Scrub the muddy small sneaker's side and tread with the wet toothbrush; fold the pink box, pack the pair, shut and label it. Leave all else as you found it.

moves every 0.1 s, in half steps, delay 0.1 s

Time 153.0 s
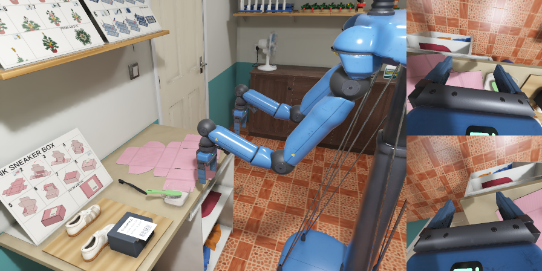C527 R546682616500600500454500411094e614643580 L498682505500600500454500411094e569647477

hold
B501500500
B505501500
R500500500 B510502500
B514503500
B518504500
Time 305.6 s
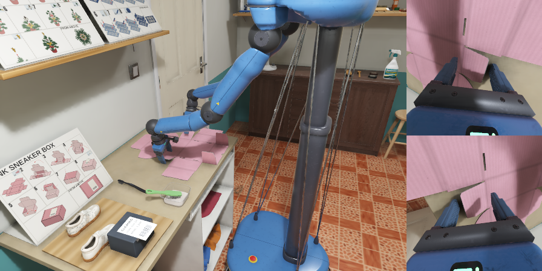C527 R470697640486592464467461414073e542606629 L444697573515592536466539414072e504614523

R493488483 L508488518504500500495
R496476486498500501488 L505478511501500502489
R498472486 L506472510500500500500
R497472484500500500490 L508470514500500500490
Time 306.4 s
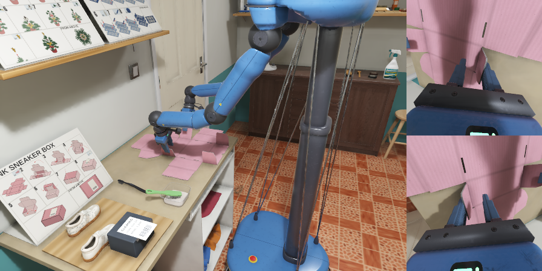C527 R467688632486591462467459415038e545611624 L447688582514592537466540415038e508615525

R482504453496500502500 L517504545506500498500
R482514453493500503500 L519514546507500497500
R485526459491500504500 L517526541507500497500
R486532467491500504500 L514532533507500497500
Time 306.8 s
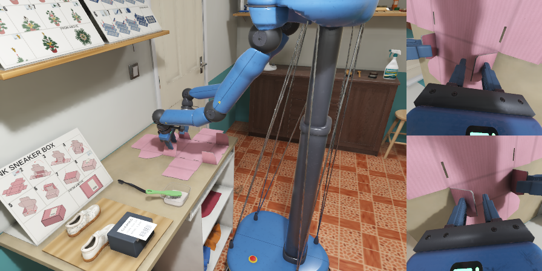C527 R463690622484590459467456416038e543610621 L451689592516590541467544416038e508614528

R489532474 L511532526506500498500
R492528482 L506528519
R495520489500500500497 L505522511502500499497
R498514494500500500497 L502514506
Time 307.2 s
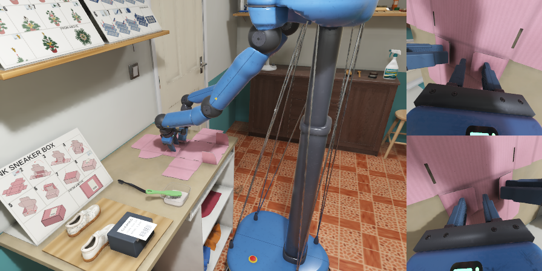C527 R461696617483588456468453418038e538605621 L453696597517588543468547418038e505611532

hold
hold
hold
R500506496
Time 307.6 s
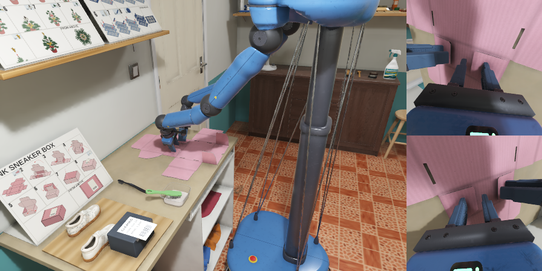C527 R461697617483589457468454418035e535603622 L453697597517589543467547418035e503610533

hold
hold
hold
hold
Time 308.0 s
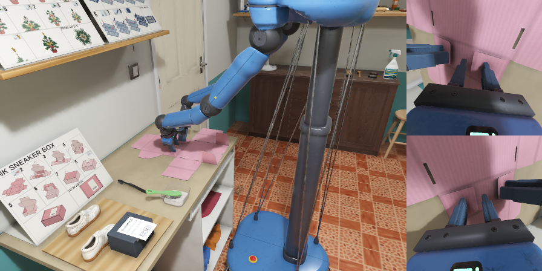C527 R461697617483589457468454417035e535603621 L453697597517589543467546418035e503610533

hold
R500504496 L501504502500500500500
R502488499500498500500 L499488498498500501500
R502470506506498498505 L497470493494500500505
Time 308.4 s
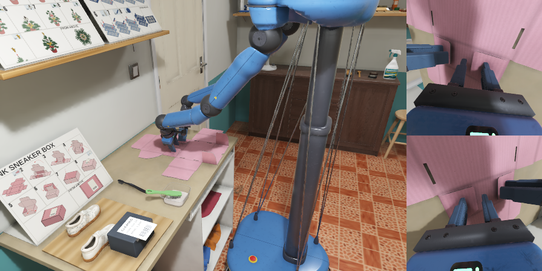C527 R461697617484589457468454417035e535603621 L453697597517589542467546417035e504610533

R506452515516500496500 L496452484484500504500
R510440520523500493521 L496440480478500509521
R513432521528500488500 L494432476472500512500
R518432527529500488525 L495432467469500513528
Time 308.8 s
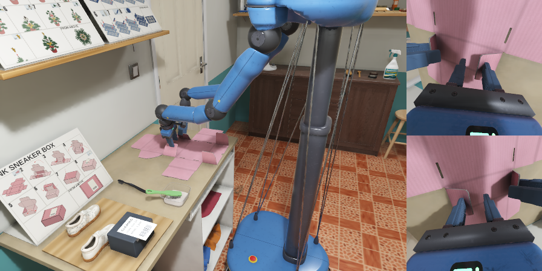C527 R462686620488594469466467412049e543611617 L452686593512594530465533412046e509614531

R555454548527500491500 L508456427472500512500
R596482573522500495511 L523484384480500509511
R614510580516500496500 L530510364485500506500
R614530580513500495511 L530530364489500505511
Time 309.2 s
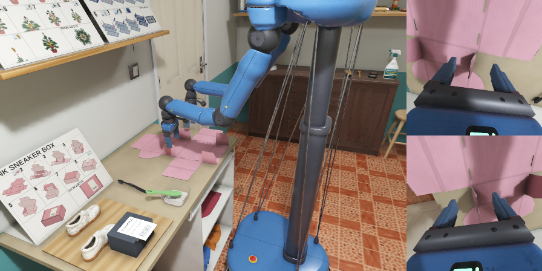C527 R476678632493599487465485407078e554618615 L454678575504599513464514408078e518620526

R609550580508500494500 L527550369490500502500
R599560576505500496505 L522562378492500501505
R578554561505502496500 L516556404496500500500
R555538542503502497500 L511538433
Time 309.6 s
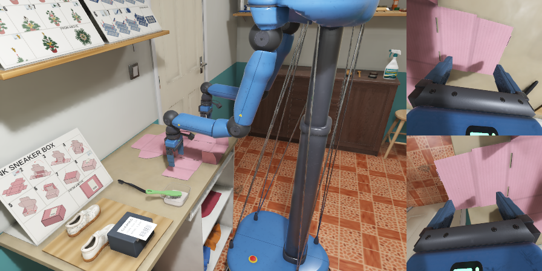C527 R499689649496600492465491407094e570624615 L460689547502600508463508407094e531626513

R529520523 L506520463497500499500
R511506506
hold
hold
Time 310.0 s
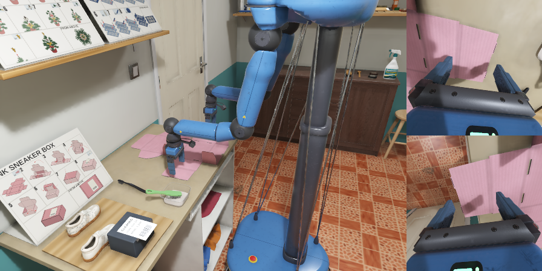C527 R505693653497600493464492407094e574625615 L461693541503600507463507407094e534627510

R503522501 L500520500498500501500
R504544500497502499500 L501540502
R504542498496502500500 L502542504
R498530496 L502530504
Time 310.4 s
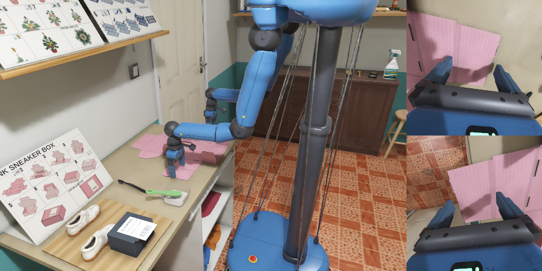C527 R505699653498600491463491407094e573625616 L461698541503600506463506407094e533627510

R497516493 L503516507
R498504490 L504504509
R497500488 L506502510
R495500489 L507502512504500498500
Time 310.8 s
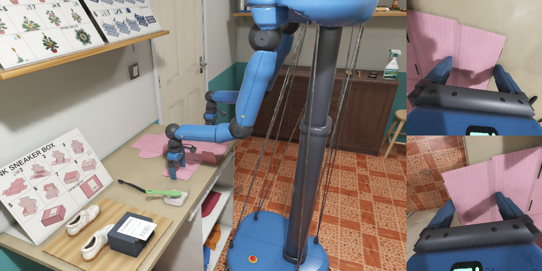C527 R505702651497600491463491408094e572624616 L461701542502600505464506407094e533626511

R497500493498500501500 L505502511
R496500491496500502500 L505502513
hold
hold
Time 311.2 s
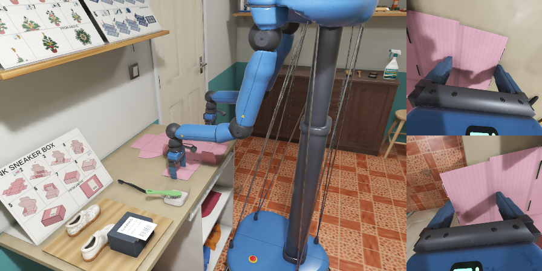C527 R504702651497600491463491408094e572624616 L462701543502600505464505407094e533626511

hold
R497500488500500500500 L505502511502500499500
R497500488504500498500 L505502511498500501500
R497500488504500498500 L505500511498500501500
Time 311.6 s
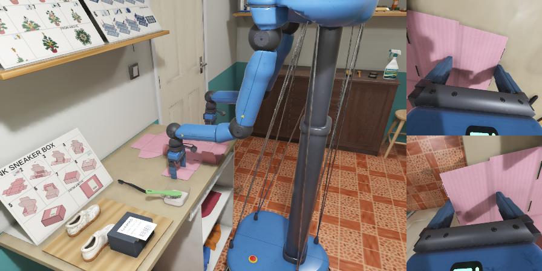C527 R504702651498600494463494407094e572625615 L462701543501600502464503407094e533626511

R497500488502500499500 L505500511498500501500
R497500488502500499500 L505500511498500501500
R497500488502500499500 L505500511498500501500
R497502488504500498500 L506500510496500502500
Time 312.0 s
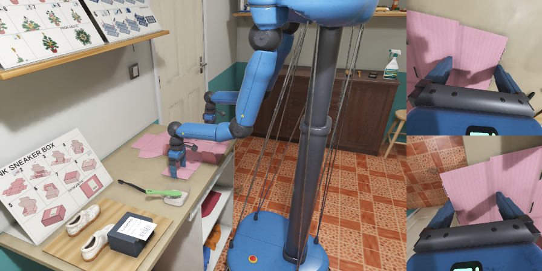C527 R504701651500600499463499407094e572625614 L462701543499600498464498407094e533626512

R495502489504500498500 L506500510496500502500
R497502488504500498500 L505502511496500502500
R497502488504500498500 L505502511496500502500
R496502486504500498500 L505502511496500502500
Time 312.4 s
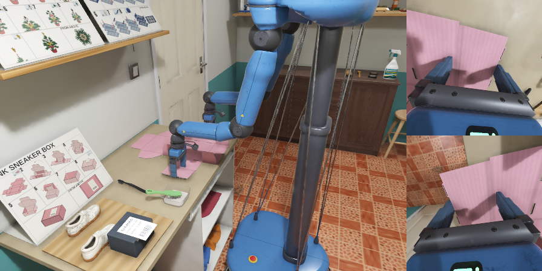C527 R504700651502600505463506407094e573625613 L462700543497600492464492407094e533626512

R496502486504500498500 L505502511496500502500
R496502486504500498500 L505502511496500502500
R496502486504500498500 L505502511496500502500
R496502486504500498500 L505502511496500502500
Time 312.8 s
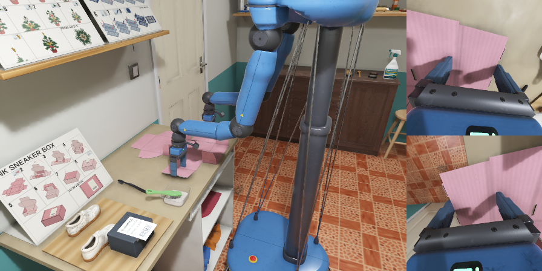C527 R504700650505599511463512408094e573625612 L462699543494599487464486408094e533626513

R496502486504500498500 L505500511494500502500
R496502486506500498500 L505500511492500501500
R496502486506500498500 L505500511492500501500
R496500486507500497500 L505500513493500503500
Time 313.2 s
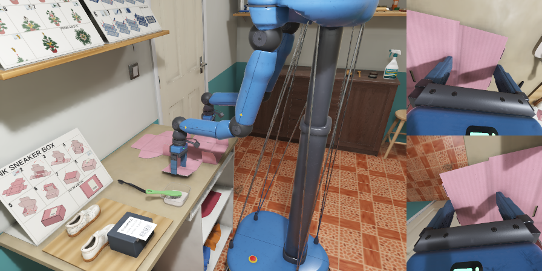C527 R504699650507598518463519409094e573625611 L462698544492598480464478409094e533626514

R496500484507500497500 L505500513493500503500
R495502487504500498500 L505502511496500502500
hold
hold
